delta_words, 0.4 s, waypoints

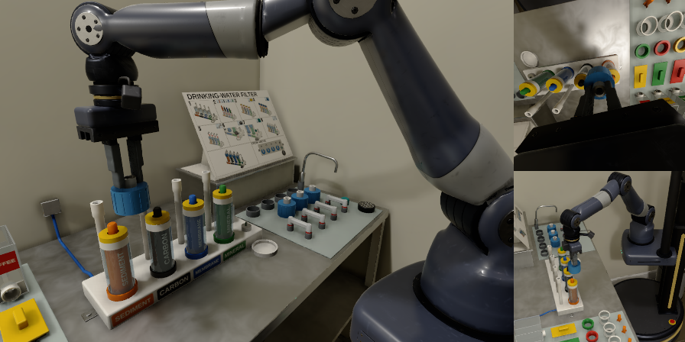R -218 159 450, 1 100 0, -56 1 -83, 23. Base. Camera 418, 0 31 95, 100 -1 0

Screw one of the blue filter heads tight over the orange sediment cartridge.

R left 36 down 16 near 10 ccw 10 close 22 B500500500
